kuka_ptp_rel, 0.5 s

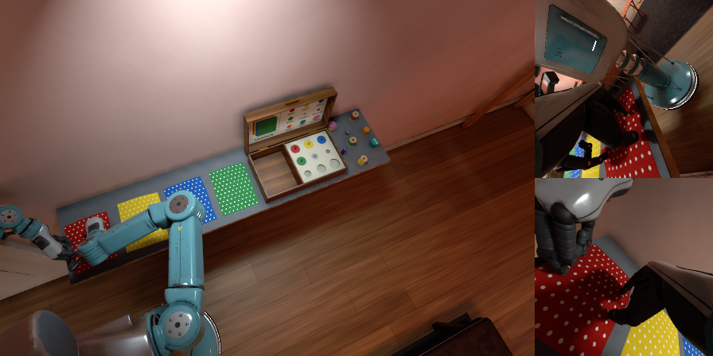R joints 91 23 -103 115 37 -81 96, 480 -36 21, 2 0 -100, 100 9 2, 22, tips 15 21 125, 15 72 126, 6 44 74. L joints 86 23 -89 71 121 -87 -127, 473 74 22, 6 -30 -95, 97 26 -2, 22, tips 15 -21 124, 15 -73 125, 6 -43 75. Torso joints 249. Base. Camera 78 -376 1136, 31 -23 -92, -40 -91 9

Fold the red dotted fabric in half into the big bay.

R: PTP_REL {A1 -0.36, A2 -0.03, A3 -0.20, A4 -0.24, A5 -0.43, A6 0.21, A7 0.07}
L: PTP_REL {A1 -0.35, A2 -0.19, A3 -0.05, A4 -0.41, A5 -0.23, A6 0.12, A7 -0.34}
L: GRIP(22.3)
